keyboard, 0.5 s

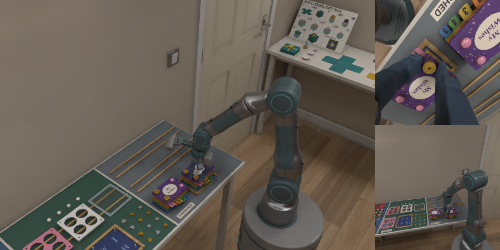R 72 1266 1283, -14 99 4, -97 -15 21, 30. Base. Camera 2148, 2 61 79, 100 -4 0

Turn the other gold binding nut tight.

> d6 s13 q61 l1
